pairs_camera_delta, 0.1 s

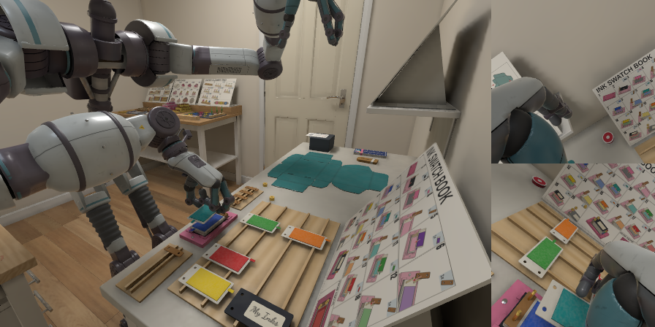R -101 128 633, 1 94 34, 89 15 -43, 27, tips 25 26 133, 25 91 135, 9 55 84. L 166 -338 639, 2 93 36, -84 -18 51, 119, tips 22 14 152, 30 -130 154, 6 -130 154. Base. Camera 412, -2 -93 -36

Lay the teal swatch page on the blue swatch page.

R: position x=-8 y=+2 z=+12 rotation rx=-0.8 ry=+3.8 rz=+2.6 grip=-15 thumb thumb_x=+0 thumb_y=+3 thumb_z=-1 index index_x=+1 index_y=-4 index_z=-1 middle middle_x=+0 middle_y=+0 middle_z=+0 | L: position x=+0 y=+0 z=+0 | base forward=+0 left=+0 turn_left=+0.0
